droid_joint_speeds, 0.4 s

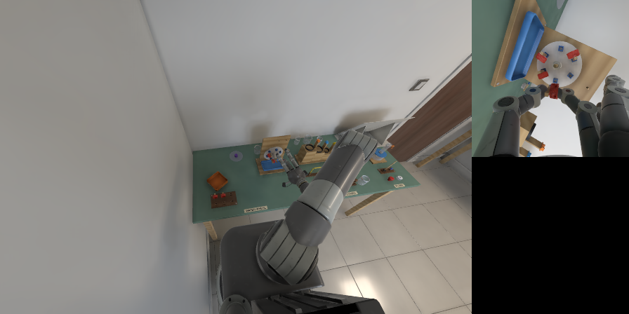R joints 50 72 0 111 -30 -93 4, 579 -275 138, 96 12 -25, 19 39 90, 3, tips 0 -17 175, 30 108 170, 0 9 177, -30 108 170. Torso joints 915. Base. Camera 15 146 998, 61 -9 -79, -14 -99 0

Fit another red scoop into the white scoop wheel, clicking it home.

[0.03, 0.06, 0.07, -0.10, -0.02, 0.02, 0.13, 1.00, 0.000, 0.000, 0.000, 0.000, 0.000, 0.000, 0.000, 0.000, 0.000, 0.000, 0.000, 0.000, 0.000, 0.000, 0.000, 0.000]
